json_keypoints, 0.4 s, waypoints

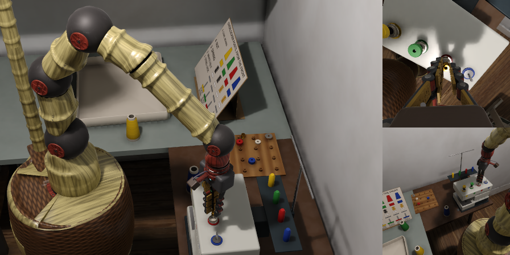R 343 -341 276, 0 1 -100, 21 -98 -1, 13. Base. Camera -168 -1185 1521, 33 65 -69, 89 -46 0
{"arm": {"points": [343.3, -343.1, 395.8, 339.4, -325.3, 276.0, 346.4, -357.5, 275.5]}, "base": [0.0, 0.0, 0.000]}

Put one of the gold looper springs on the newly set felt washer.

{"arm": {"points": [343.3, -343.0, 377.8, 339.6, -326.0, 258.0, 346.2, -356.7, 257.6]}, "base": [0.1, 0.0, 0.000]}
